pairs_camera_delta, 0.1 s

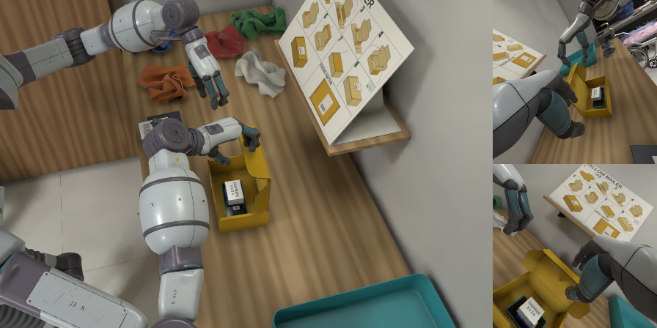R -25 -32 1283, 33 46 82, 80 -60 2, 52, tips 21 22 153, 30 94 155, 6 95 154. L -109 -198 1440, 11 73 68, -59 -50 64, 52, tips 21 -22 153, 30 -94 155, 6 -95 154. Base. Camera 1239, 0 -63 -78

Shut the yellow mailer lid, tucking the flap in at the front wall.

R: position x=+0 y=+16 z=-17 rotation rx=-1.6 ry=-7.3 rz=-5.6 grip=-1 thumb thumb_x=+0 thumb_y=+0 thumb_z=+0 index index_x=+0 index_y=+1 index_z=+0 middle middle_x=+0 middle_y=+0 middle_z=+0 | L: position x=+0 y=+0 z=+1 rotation rx=+0.1 ry=+0.0 rz=+0.0 grip=+1 thumb thumb_x=+0 thumb_y=+0 thumb_z=+0 index index_x=+0 index_y=+0 index_z=+0 middle middle_x=+0 middle_y=+0 middle_z=+0 | base forward=+0 left=+0 turn_left=+0.0
